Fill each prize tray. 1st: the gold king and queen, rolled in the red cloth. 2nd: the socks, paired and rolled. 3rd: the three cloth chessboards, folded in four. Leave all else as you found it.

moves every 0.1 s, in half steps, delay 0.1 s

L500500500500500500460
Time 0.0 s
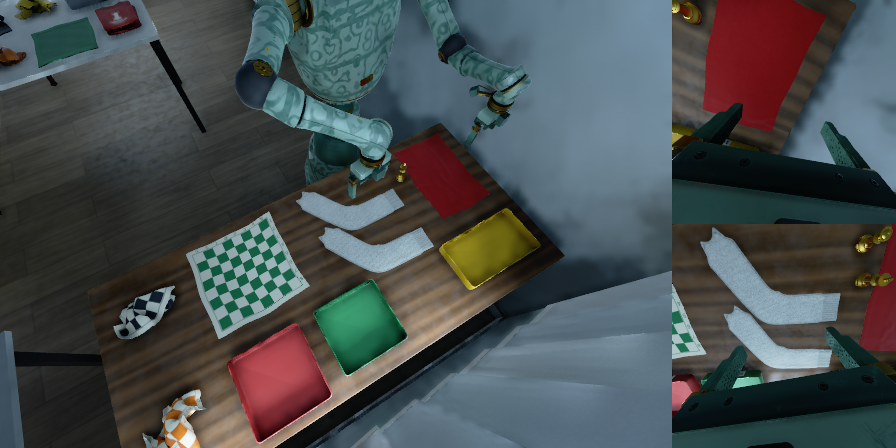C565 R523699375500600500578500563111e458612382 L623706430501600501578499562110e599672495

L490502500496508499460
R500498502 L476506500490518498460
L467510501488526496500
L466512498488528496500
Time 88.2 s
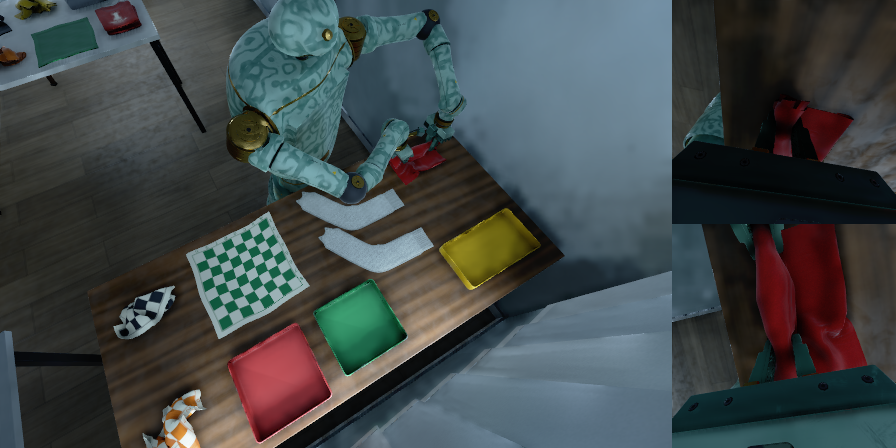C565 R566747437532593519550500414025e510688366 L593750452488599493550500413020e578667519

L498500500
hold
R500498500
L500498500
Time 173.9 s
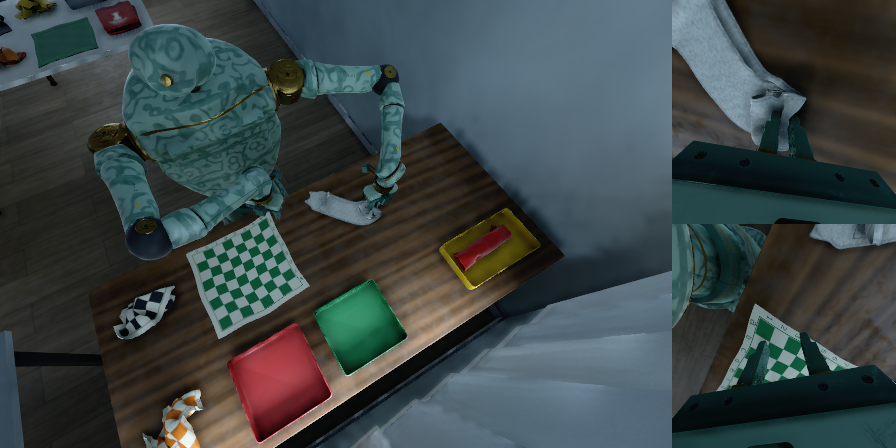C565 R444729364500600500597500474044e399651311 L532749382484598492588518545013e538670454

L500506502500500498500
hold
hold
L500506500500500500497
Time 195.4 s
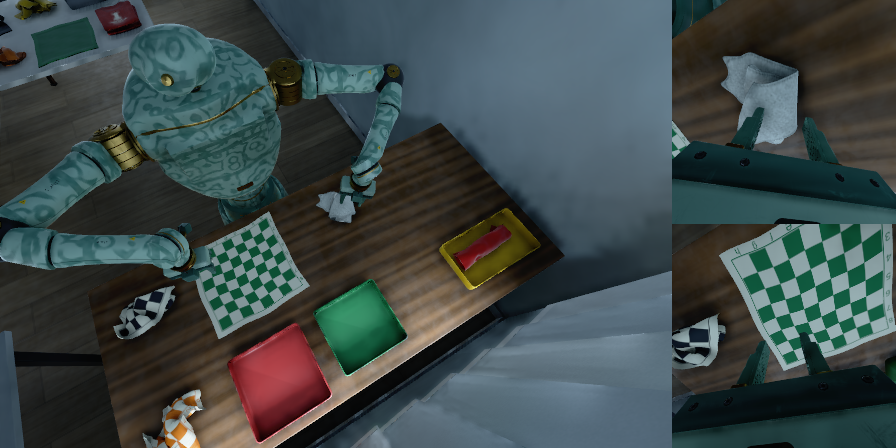C565 R403716310500600500594500534044e335636305 L511739382482598502598518492055e539664448

L496510501500502500505
L496522499
L496528499
L494528499
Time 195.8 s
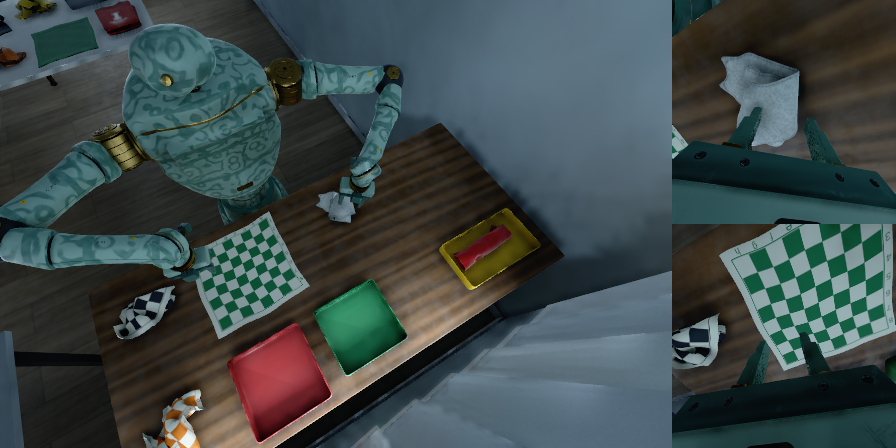C565 R403716310500600500594500534044e335636305 L511742382482598502598518492060e539665447

L494528499
L496526499
L498516500
hold
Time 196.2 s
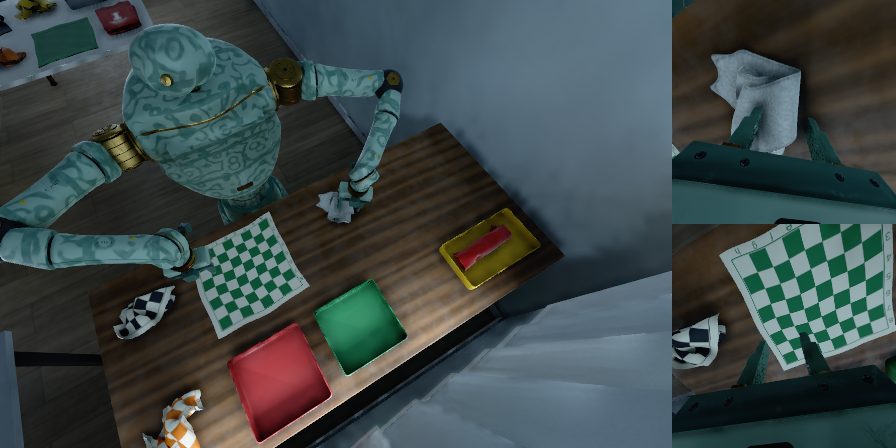C565 R403716310500600500594500534044e335636305 L510748382482598502598518492060e539667445

hold
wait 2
L500502500500498498495
hold
L500502500500500498495
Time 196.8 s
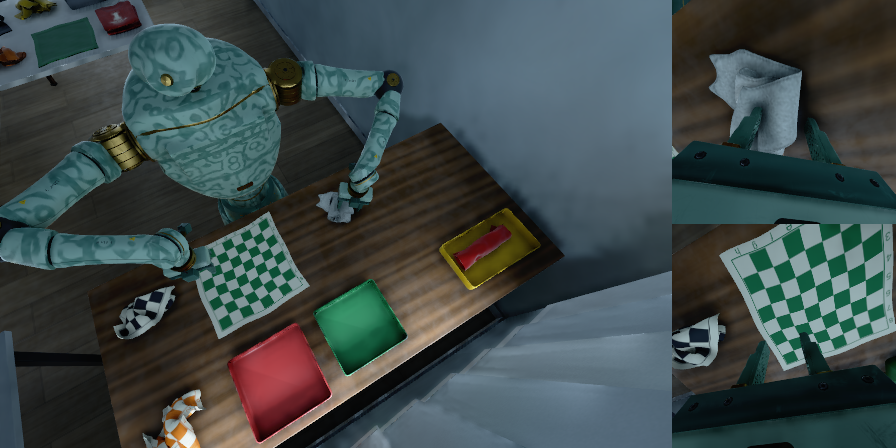C565 R403716310500600500594500534044e335636305 L509748382482598502598519492055e539667445

hold
L502504500500500498495
hold
L504504503500500498495
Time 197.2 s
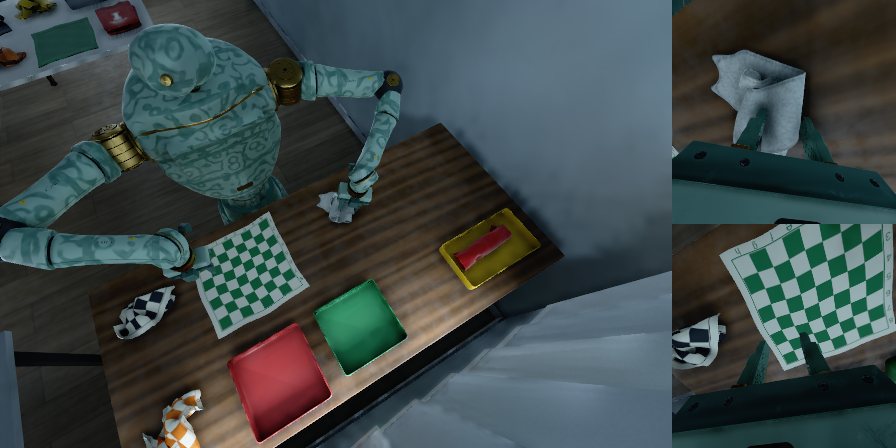C565 R403716310500600500594500534044e335636305 L509748382482598502598519492047e539667445

hold
L504504501498500498495
L502504500
L502504502500500498495
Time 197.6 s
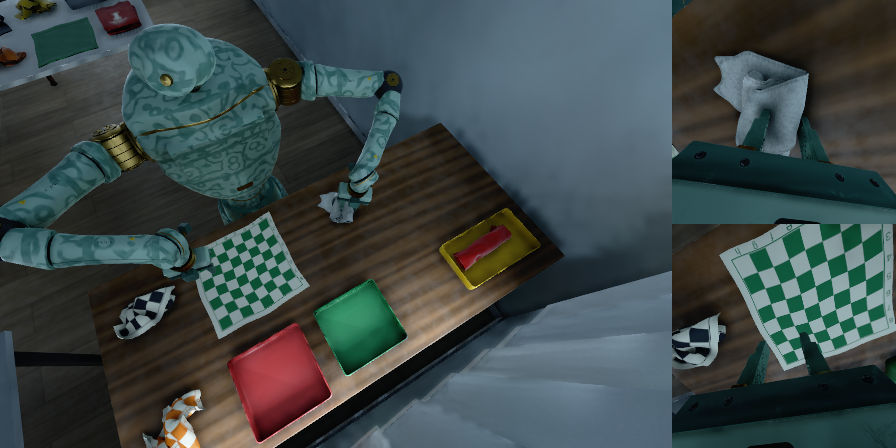C565 R403716310500600500594500534044e335636305 L509748382481598502598519492039e539667445

hold
L504504501500500498495
hold
L504506501500498498495
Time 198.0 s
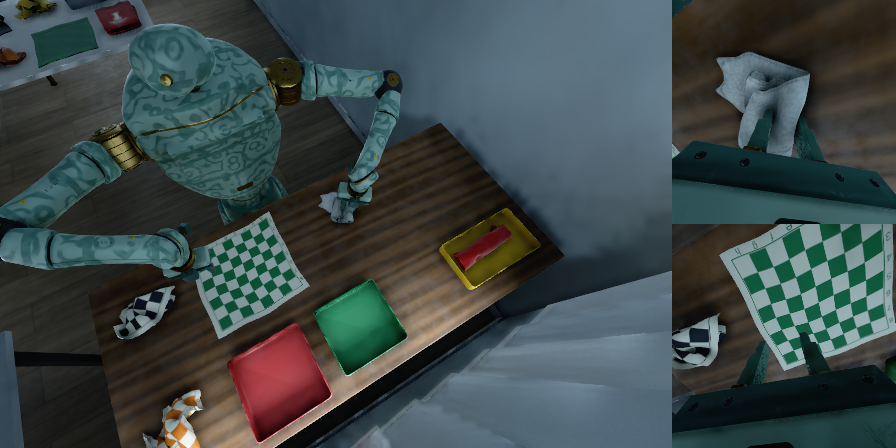C565 R403716310500600500594500534044e335636305 L509748382481598501598519492031e539667445

hold
L502506502500500498495
hold
L504506503500500498495
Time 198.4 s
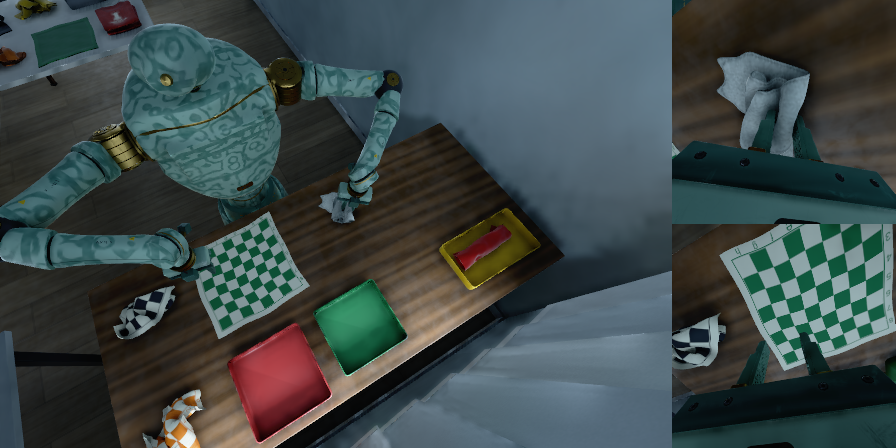C565 R403716310500600500594500534044e335636305 L509748382481598501598519492024e539667445

hold
L502506502502500498495
hold
L502506502500500498495
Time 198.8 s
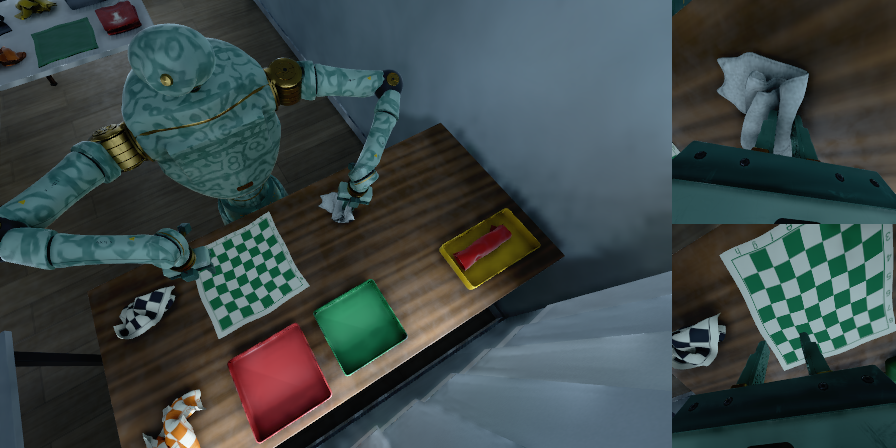C565 R403716310500600500594500534044e335636305 L509748382481598502598519492020e539667445

hold
hold
hold
L502508502502500498495
hold
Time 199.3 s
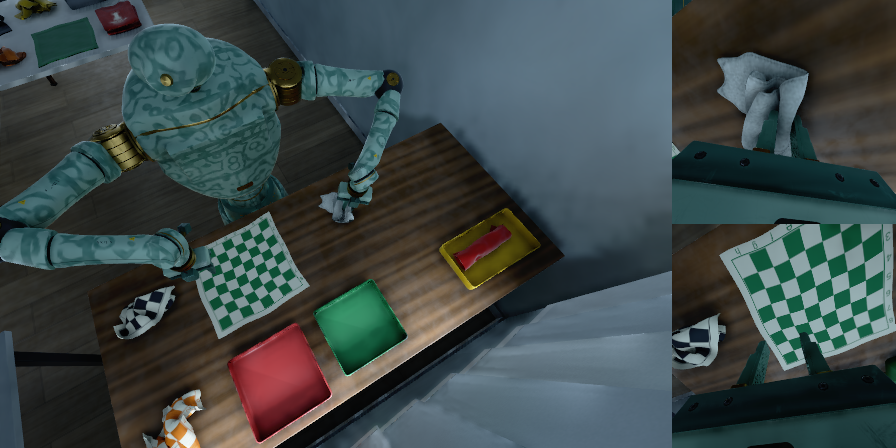C565 R403716310500600500594500534044e335636305 L509747382482598501598518492017e539667445

hold
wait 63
L504488503498502486500
L506470503499504471500
L504460501498506465500
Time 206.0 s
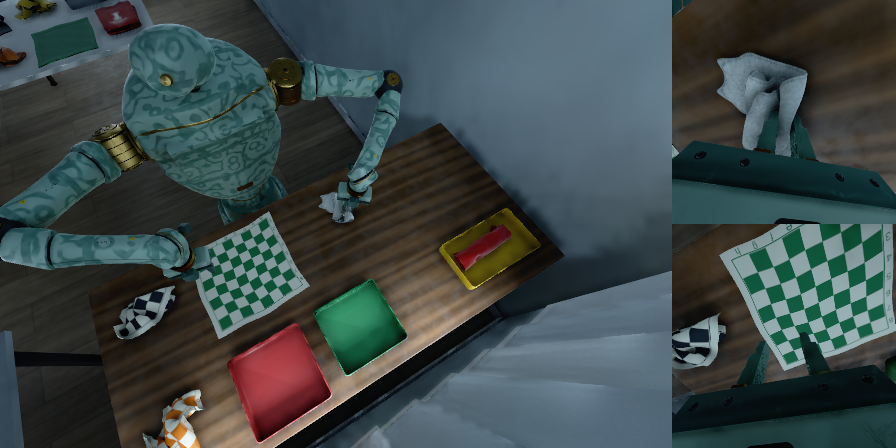C565 R403716310500600500594500534044e335636305 L509746382485599501598515491016e539667445

L505456497496508465495
L505454493495510469500
L508456489495514471500
L511456484494518473500
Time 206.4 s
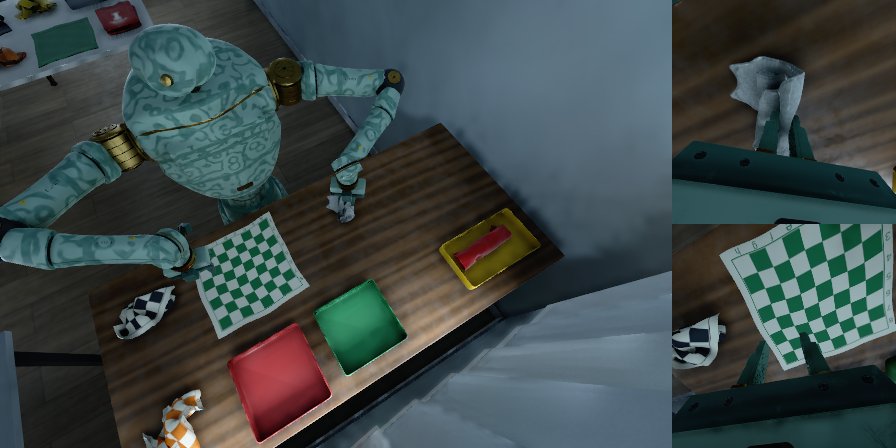C565 R403716310500600500594500534044e335636305 L511736381512599497598487484014e540664442

L512458478494520473496
L515460472494522473505
L517464468492522474500
L518468466491522478500
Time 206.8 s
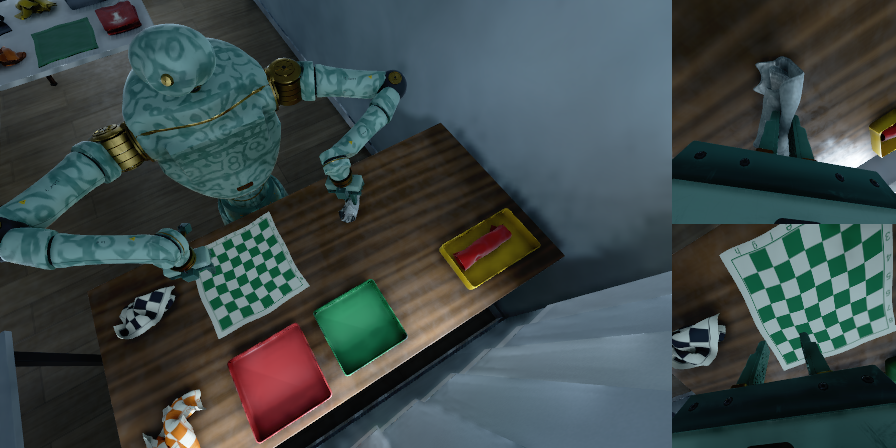C565 R403716310500600500594500534044e335636305 L514727375531594489590467471013e540661437

L516470466491526480500e500486488
L514472464491528482500e502492498
L515474462490530486500e498500502
L517476458490530488500
